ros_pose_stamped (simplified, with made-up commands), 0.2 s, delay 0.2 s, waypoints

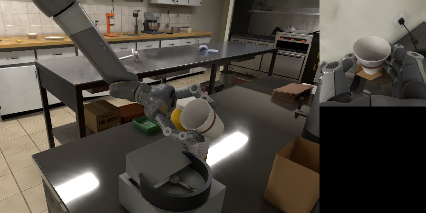R 569 514 293, 99 -6 -11, -12 -61 -78, 67, tips 0 -49 176, 30 41 178, 0 41 178, -30 39 178. Camera 765 5 557, -49 78 -39, 83 55 5
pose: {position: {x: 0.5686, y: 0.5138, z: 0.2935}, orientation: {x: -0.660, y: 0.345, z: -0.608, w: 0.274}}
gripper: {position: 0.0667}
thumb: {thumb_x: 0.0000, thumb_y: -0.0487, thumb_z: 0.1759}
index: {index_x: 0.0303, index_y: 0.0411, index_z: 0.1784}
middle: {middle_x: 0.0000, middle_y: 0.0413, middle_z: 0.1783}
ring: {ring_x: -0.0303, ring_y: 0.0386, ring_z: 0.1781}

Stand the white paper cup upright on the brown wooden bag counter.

pose: {position: {x: 0.4867, y: 0.5172, z: 0.2908}, orientation: {x: -0.704, y: 0.277, z: -0.609, w: 0.237}}
gripper: {position: 0.0522}
thumb: {thumb_x: 0.0000, thumb_y: -0.0430, thumb_z: 0.1755}
index: {index_x: 0.0303, index_y: 0.0373, index_z: 0.1780}
middle: {middle_x: 0.0000, middle_y: 0.0381, middle_z: 0.1780}
ring: {ring_x: -0.0303, ring_y: 0.0367, ring_z: 0.1779}
